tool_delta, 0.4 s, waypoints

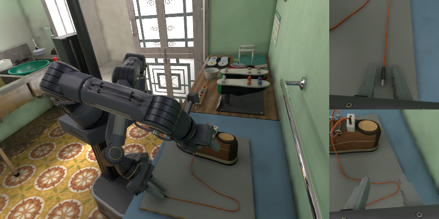R 82 424 453, 50 79 35, 79 -26 -55, 46. L -81 636 458, 68 71 -20, -28 0 -96, 24. Base. Camera 672, -6 53 85, 99 11 0

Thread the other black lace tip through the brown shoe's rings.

R500500500 L495500504 B500500500
